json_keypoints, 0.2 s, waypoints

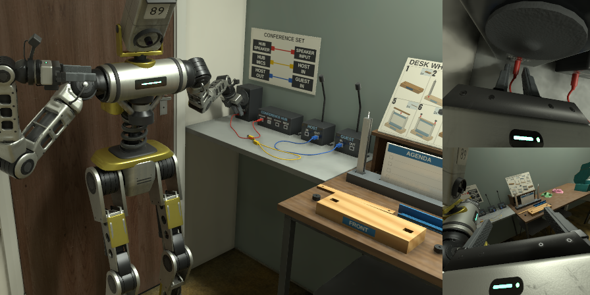R 265 -276 454, 30 95 -7, 95 -30 4, 110. L -307 733 45, -7 55 -83, 99 11 -1, 26. Base. Camera 1496 -778 737, -74 58 -35, 61 80 3
{"right": {"points": [228.8, -389.6, 462.6, 203.3, -256.0, 451.4, 327.1, -295.2, 456.9]}, "left": {"points": [-299.1, 667.0, 144.4, -284.9, 735.9, 44.6, -330.1, 730.7, 45.0]}, "base": [0.0, 0.0, 0.000]}

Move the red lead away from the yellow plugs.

{"right": {"points": [228.9, -389.9, 462.3, 203.4, -256.3, 451.2, 327.2, -295.4, 456.7]}, "left": {"points": [-290.5, 651.2, 160.5, -279.7, 720.8, 60.7, -324.6, 713.4, 61.0]}}
